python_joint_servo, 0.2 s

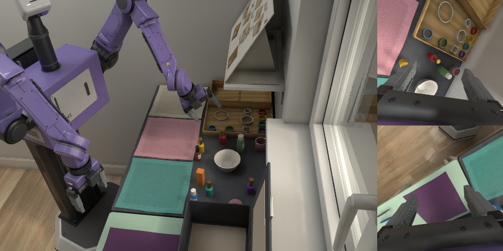R joints 170 0 -7 119 18 -59 8, 427 -284 969, 0 0 -100, 0 100 0, 94. L joints 151 10 17 111 -52 -56 23, 538 261 934, 33 40 -85, 67 53 51, 94. Torso joints 671. Base. Camera 1075 -710 1829, -41 63 -66, 87 49 -7
right.servo_j([2.959, -0.007, -0.117, 2.076, 0.314, -1.035, 0.140])
right.gripper.move(0.094)
left.servo_j([2.641, 0.174, 0.300, 1.933, -0.909, -0.974, 0.398])
left.gripper.move(0.094)
torso.move(0.671)
base.move(0.000, 0.000, 0.000)

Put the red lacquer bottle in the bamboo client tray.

left.servo_j([2.663, 0.233, 0.240, 2.016, -1.287, -0.914, 0.212])
base.move(0.000, 0.000, 0.001)
